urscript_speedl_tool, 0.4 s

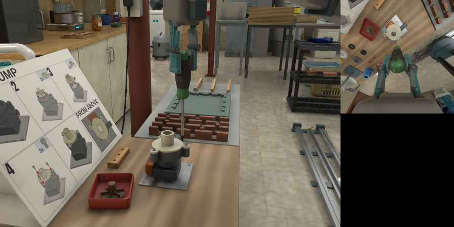R 27 135 653, 0 100 0, 77 0 64, 32. Base. Camera 407, 0 35 94, 100 0 0

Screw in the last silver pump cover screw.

speedl(in_tool([-0.003, 0.019, 0.011, -0.01, 0.00, -1.77]), a=5)
rq_move(254)
set_base([0.000, 0.000, 0.000])
